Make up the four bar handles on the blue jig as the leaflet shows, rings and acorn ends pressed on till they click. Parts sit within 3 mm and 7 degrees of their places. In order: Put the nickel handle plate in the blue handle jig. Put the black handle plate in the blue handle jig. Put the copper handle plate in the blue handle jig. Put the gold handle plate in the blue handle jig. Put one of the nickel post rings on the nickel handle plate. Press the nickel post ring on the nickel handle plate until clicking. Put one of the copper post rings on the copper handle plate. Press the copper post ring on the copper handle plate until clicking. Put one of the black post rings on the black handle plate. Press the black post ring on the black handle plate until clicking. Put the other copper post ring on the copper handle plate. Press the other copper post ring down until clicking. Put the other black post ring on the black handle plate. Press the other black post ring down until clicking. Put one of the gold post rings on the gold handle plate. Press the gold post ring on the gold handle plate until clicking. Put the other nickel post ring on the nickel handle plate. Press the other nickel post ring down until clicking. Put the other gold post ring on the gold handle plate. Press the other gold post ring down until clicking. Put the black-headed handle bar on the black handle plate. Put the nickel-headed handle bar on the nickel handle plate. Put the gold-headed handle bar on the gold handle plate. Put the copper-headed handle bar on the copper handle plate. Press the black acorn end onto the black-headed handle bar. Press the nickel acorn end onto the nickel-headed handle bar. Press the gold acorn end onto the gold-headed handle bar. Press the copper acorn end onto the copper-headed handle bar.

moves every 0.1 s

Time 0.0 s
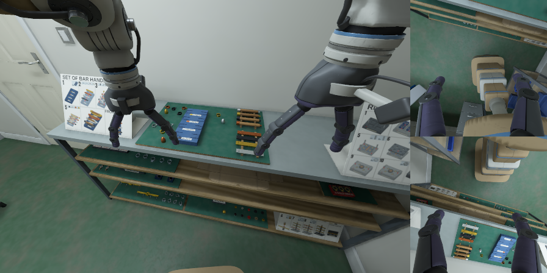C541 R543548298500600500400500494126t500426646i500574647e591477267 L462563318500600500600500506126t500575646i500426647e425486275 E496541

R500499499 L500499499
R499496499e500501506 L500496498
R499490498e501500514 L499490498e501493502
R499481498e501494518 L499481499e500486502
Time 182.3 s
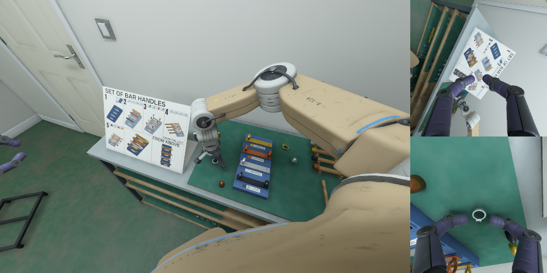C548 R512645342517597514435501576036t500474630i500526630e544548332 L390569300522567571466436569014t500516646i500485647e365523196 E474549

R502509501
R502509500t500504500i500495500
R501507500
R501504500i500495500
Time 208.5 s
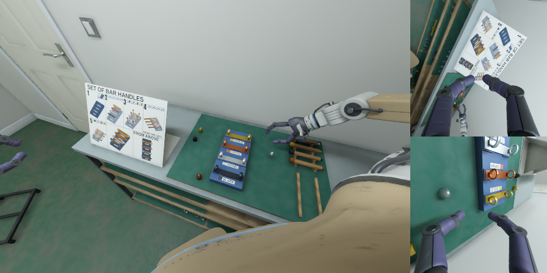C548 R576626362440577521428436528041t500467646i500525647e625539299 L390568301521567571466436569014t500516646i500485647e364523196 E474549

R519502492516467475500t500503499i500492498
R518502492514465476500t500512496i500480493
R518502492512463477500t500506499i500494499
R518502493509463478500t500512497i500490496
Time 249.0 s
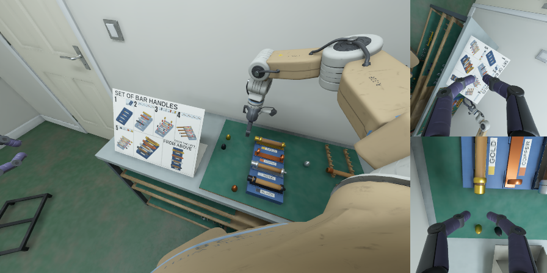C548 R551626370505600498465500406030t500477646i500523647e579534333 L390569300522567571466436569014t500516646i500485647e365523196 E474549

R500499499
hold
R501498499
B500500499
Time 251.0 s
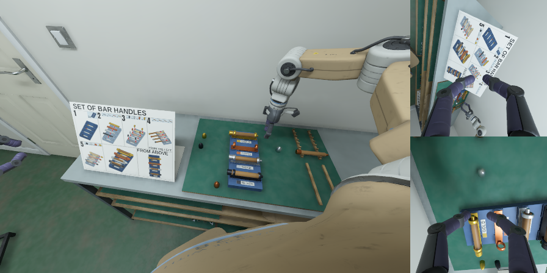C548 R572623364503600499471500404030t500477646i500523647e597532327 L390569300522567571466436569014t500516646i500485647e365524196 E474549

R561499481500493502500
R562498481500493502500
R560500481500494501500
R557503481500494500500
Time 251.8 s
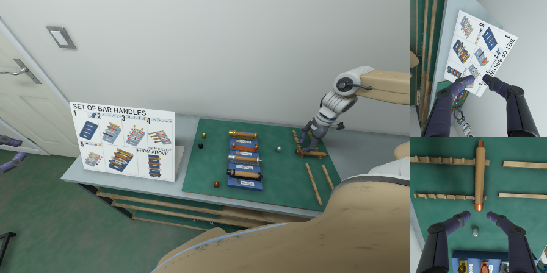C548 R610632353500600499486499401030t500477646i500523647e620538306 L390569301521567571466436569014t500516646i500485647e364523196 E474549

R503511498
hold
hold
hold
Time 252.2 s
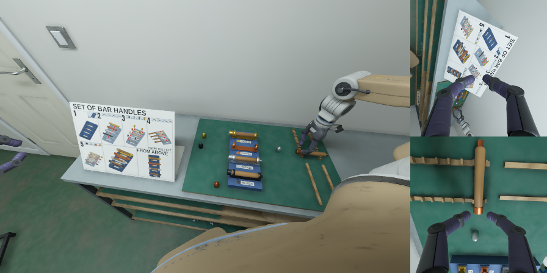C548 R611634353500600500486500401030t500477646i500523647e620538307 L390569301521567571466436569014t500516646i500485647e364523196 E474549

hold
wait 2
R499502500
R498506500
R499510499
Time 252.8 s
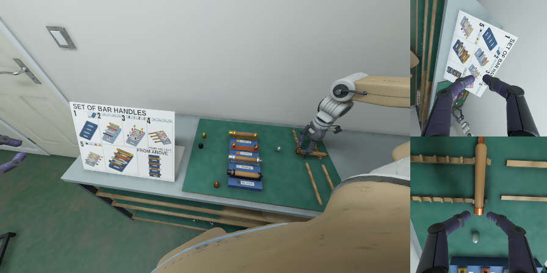C548 R611636353500600500486500401030t500477646i500523647e620538307 L390569301521567571466436569014t500516646i500485647e364523196 E474549

R500511499
R500512498
R499511499t500504500i500495500
R500508499
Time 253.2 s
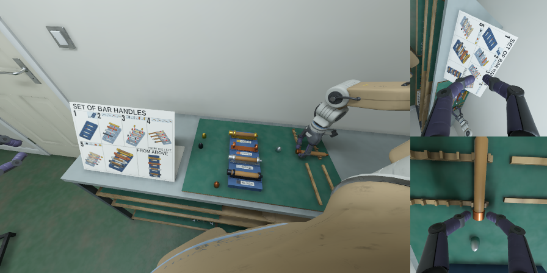C548 R610641353500600500486500401026t500479646i500521647e618540309 L390569301521567571466436569014t500516646i500485647e364523196 E474549

R500504499t500504500i500495500
Rt500504500i500495500
Rt500501501i500500499
Rt500510496i500483493
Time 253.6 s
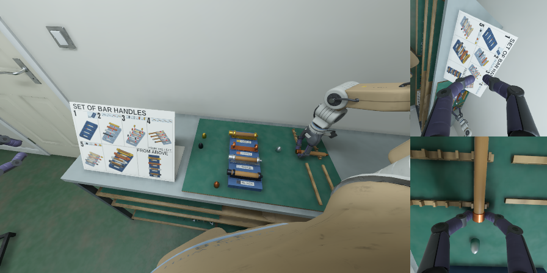C548 R611642353500600500486500401021t500481646i500519646e618540309 L390569301521567571466436569014t500516646i500485647e364523196 E474549

Rt500522490i500467483
Rt500530483i500458474
hold
Rt500530483i500459474
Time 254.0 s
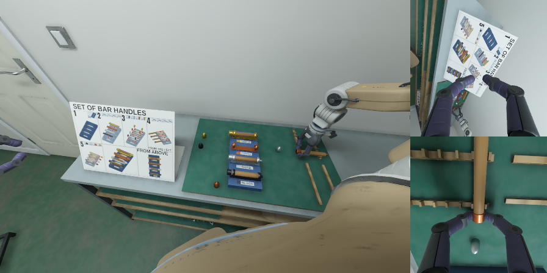C548 R611642353500600500486500401017t500483645i500516645e618540309 L390569301521567571466436569014t500516646i500485647e364523196 E474549

Rt500529484
hold
R500498498
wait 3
R500494499
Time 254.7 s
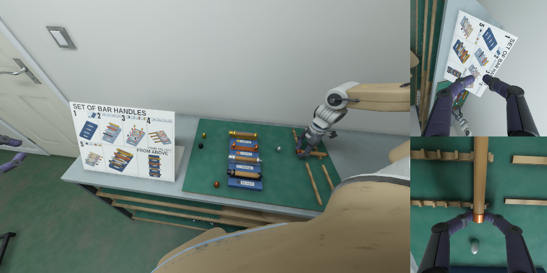C548 R611642353500600500486500401017t500483645i500516645e618540309 L390569301521567571466436569014t500516646i500485647e364523196 E474549

R500490499
R500485499
R500479499
R499472499
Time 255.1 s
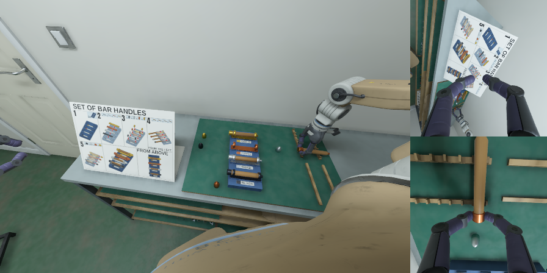C548 R611637353500600500486500401017t500483645i500516645e620539307 L390569301521567571466436569014t500516646i500485647e364523196 E474549

R497465499
R489457499
R478456501
R460465503499499499500
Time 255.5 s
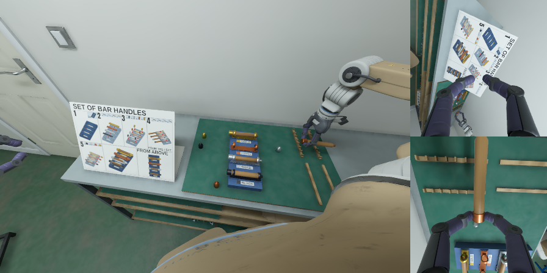C548 R606621354500600501486501401017t500483645i500516645e621536305 L390569301521567571466436569014t500516646i500485647e364523196 E474549

R444479504
R435489504499500499500e471484531 Le500499501
R434493504e465482533
R434493505500500499500e461482533
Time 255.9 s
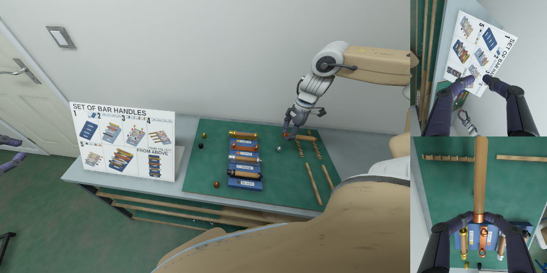C548 R582615356502600500486500401017t500483645i500516645e612531316 L390569301521567571466436569014t500516646i500485647e365523196 E474549

R434495504e454482532
R435495504e450484529
R436495504500500500500
R435497504
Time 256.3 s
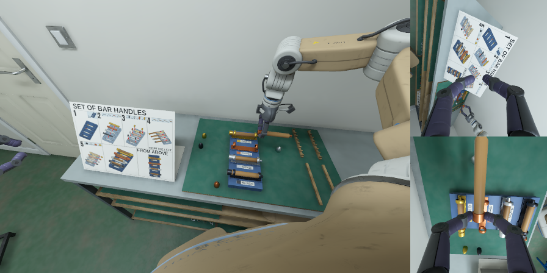C548 R555614358503600500486501401017t500483645i500516645e592524328 L390569301521567571466436569014t500516646i500485647e365523196 E474549

R434498504500500500500
R434499504
R436500504500500499500
R436501503
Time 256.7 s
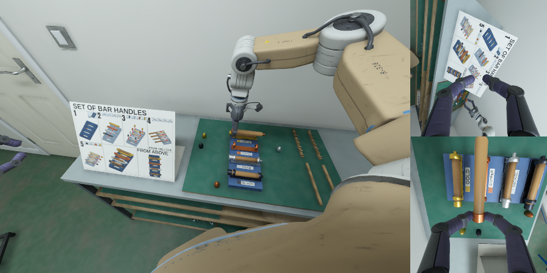C548 R527614360504600500486500401017t500483645i500516645e567525334 L390569300521567571466436569014t500516646i500485647e365523196 E474549

R435502503500500500500
R439508503
R444517503501500500500
R462529502
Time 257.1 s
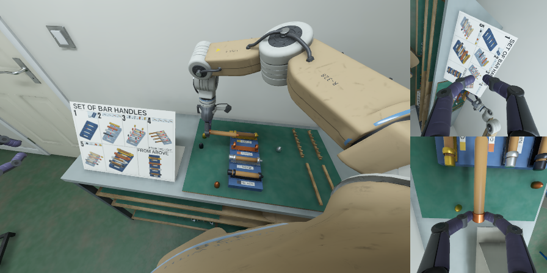C548 R501618362505600499486499401017t500483645i500516645e538530330 L390569300521567571466436569014t500516646i500485647e365523196 E474549

R483537501501500500500
R500534500
R508525500
R509513500t500530483i500459475
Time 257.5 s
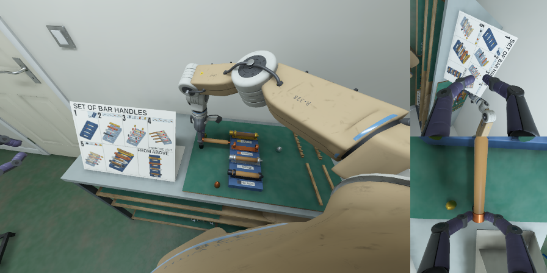C548 R497631362505600499486499401017t500483645i500516645e530541327 L391569300521567571466436569014t500516646i500485647e366523196 E474549

R505504499
hold
hold
hold
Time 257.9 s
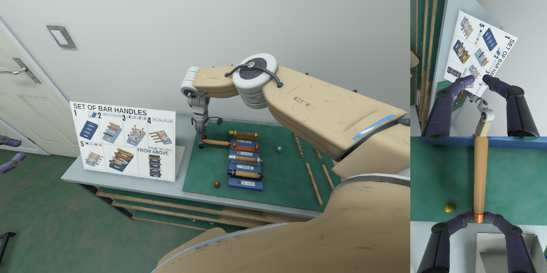C548 R498633362505600499486500401017t500483645i500516645e530541327 L390569300522567571466436569014t500516646i500485647e365523196 E474549

hold
R504498498
R505498498
hold
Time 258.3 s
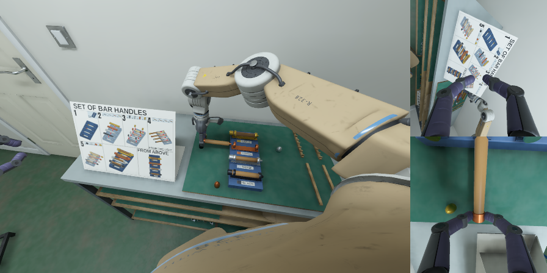C548 R499633362505600499486500401017t500483645i500516645e531541328 L391569300522567571466436569014t500516646i500485647e365523196 E474549

R503499499
hold
hold
R507499497
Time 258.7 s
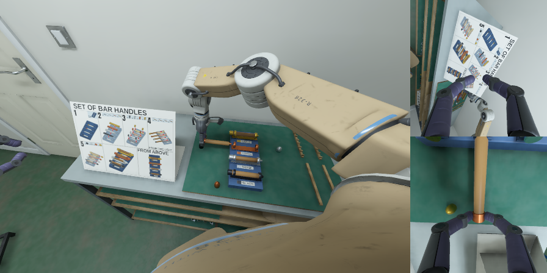C548 R499634362505600499486500401017t500483645i500516645e531541328 L390569300522567571466436569014t500516646i500485647e365523196 E474549

R512500496
R513499496500500501500
R512498496
R510498497
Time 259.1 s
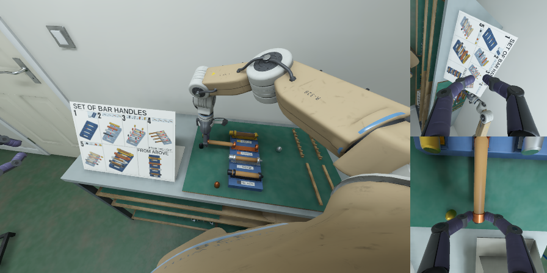C548 R503634361504600500486500401017t500483645i500516645e538540331 L390569300522567571466436569014t500516646i500485647e365523196 E474549

R508498498
R505498498
hold
R502499499
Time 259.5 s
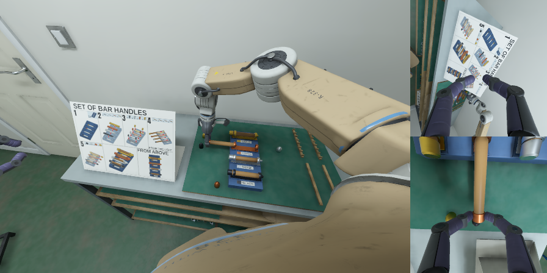C548 R504634361504600499486500401017t500483645i500516645e540540332 L390569300522567571466436569014t500516646i500485647e365523196 E474549

hold
hold
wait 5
R508498498
R516498496
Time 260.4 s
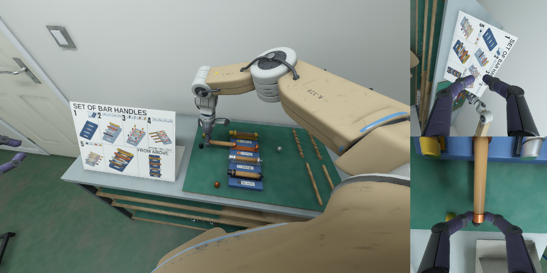C548 R505634361504600499486500401017t500483645i500516645e541540332 L390569300522567571466436569014t500516646i500485647e365523196 E474549

R527499495
R534499495
R537499494
R535498494
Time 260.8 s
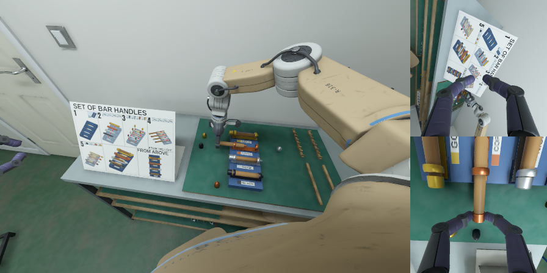C548 R517634359504600500486500401017t500483645i500516645e555538335 L390569300522567571466436569014t500516646i500485647e365523196 E474549

R530499494
R524499495
R519499497
R514498498
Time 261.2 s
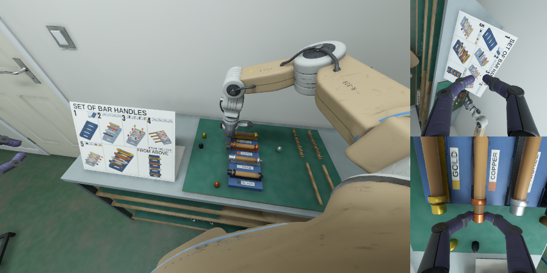C548 R527634358504600500486500401017t500483645i500516645e566537335 L390569300522567571466436569014t500516646i500485647e365523196 E474549

R510498498
R507499498
Ri500459476
hold
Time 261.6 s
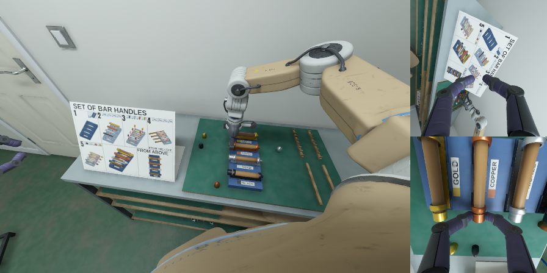C548 R530634357504600499486500401017t500483645i500516646e568537335 L390569300522567571466436569014t500516646i500485647e365523196 E474549

R501498499
hold
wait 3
R500498500
hold
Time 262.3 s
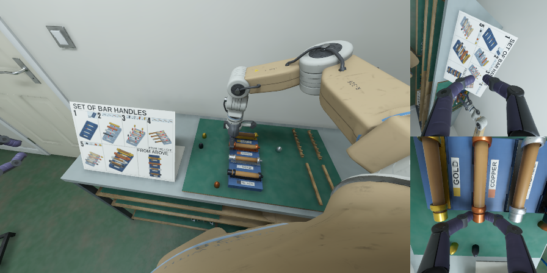C548 R530634357504600499486500401017t500483645i500517646e568537335 L390569300521567571466436569014t500516646i500485647e365523196 E474549

R500499499
hold
hold
Rt500516493i500477491
Rt500501500i500499500
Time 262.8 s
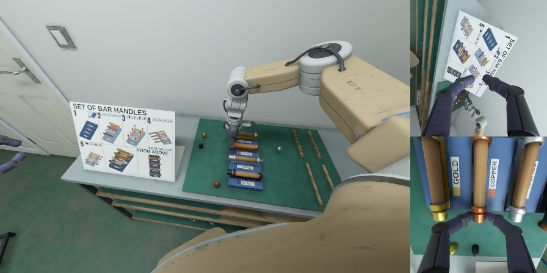C548 R530634357504600499486500401017t500483645i500517646e568537335 L390569300521567571466436569014t500516646i500485647e365523196 E474549

Rt500498500i500502500
Rt500496500i500503500
R501498499t500496499i500503499
R501496499t500498500
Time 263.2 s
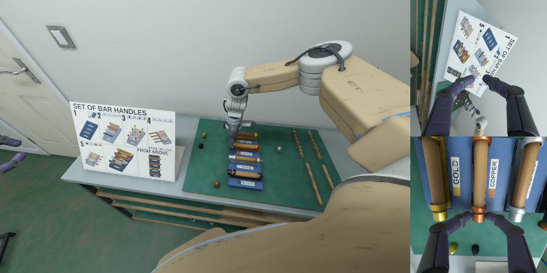C548 R530634357504600499486500401025t500479645i500520646e568537335 L390569300521567571466436569014t500516646i500485647e365523196 E474549

R501492499t500499500i500503500
R500488499t500497501i500504501
R496485500502503501500
R491485500503507502500
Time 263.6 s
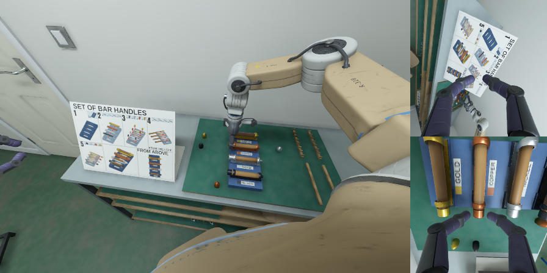C548 R529630357504600500484501401031t500476646i500524647e569535335 L390569300522567571466436569014t500516646i500485647e365523196 E474549

R483491501506514505500
R474498502509520508500t500499500
R466503503512528512500e497509500
R460504503513533516500e494513500
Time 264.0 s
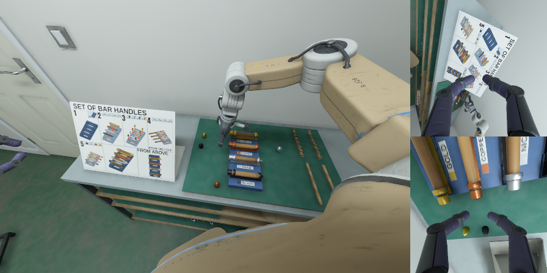C548 R518628359495599513457509410033t500475646i500525647e568536335 L390569300522567571466436569014t500516646i500485647e365523196 E474549

R460505503512533518500e492517500
R462505503510531519500e492517500
R468506502508526518500
R476503502506518514500
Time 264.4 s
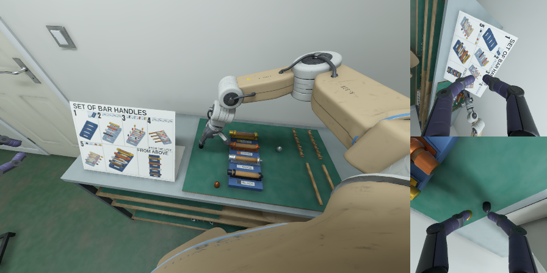C548 R502631361481593532421505439034t500475646i500525647e565543335 L390569300522567571466436569014t500516646i500485647e365523196 E474549

R482507502503510508500
R486509501502504504500
R492507500
hold
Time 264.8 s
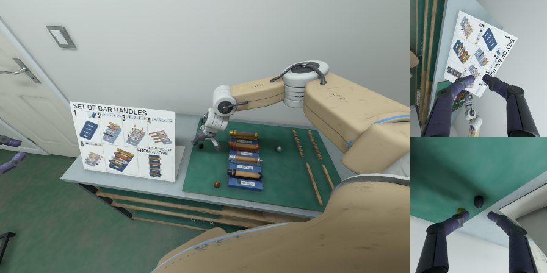C548 R496634362477590537415500447034t500475646i500525647e561547334 L390569300521567571466436569014t500516646i500485647e365523196 E474549

R501499499500500500500
hold
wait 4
R502502500
R502507501
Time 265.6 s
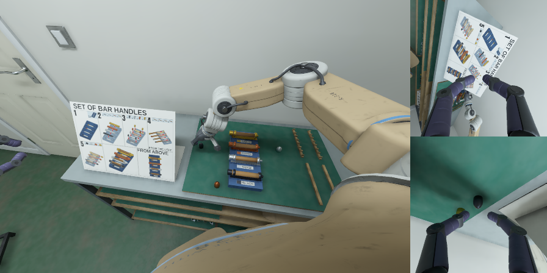C548 R496634362477590537415500447034t500475646i500525647e561547335 L390569300522567571466436569014t500516646i500485647e365523196 E474549

R502511501
R501514500
R501513499
R502512499t500504500i500495500
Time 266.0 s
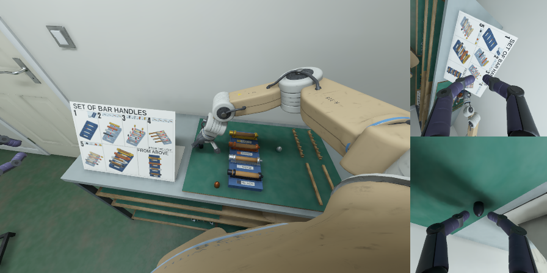C548 R496640362477590537415501447034t500475646i500525647e560551334 L390569300522567571466436569014t500516646i500485647e365523196 E474549

R501508499500500501500
R501505499t500504500i500495500
Rt500504500i500495500
Rt500504500i500495500
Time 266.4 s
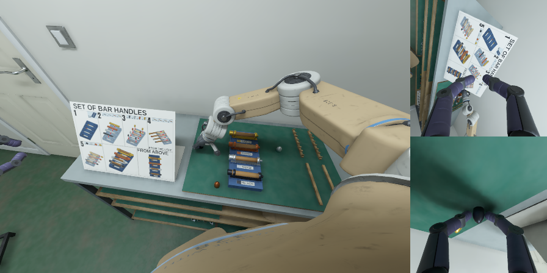C548 R496643362477590537415500447023t500480646i500519647e560553333 L390569300522567571466436569014t500516646i500485647e365523196 E474549

Rt500504500i500495500
Rt500504498i500492497
Rt500516493i500475488
Rt500527486i500461476
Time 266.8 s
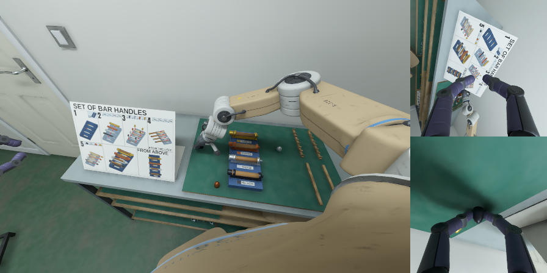C548 R496643362477590537415500447017t500482645i500516646e561553333 L390569300522567571466436569014t500516646i500485647e365523196 E474549

R501498499t500530484i500458473
R501495499
R501490499
R503481498i500459473
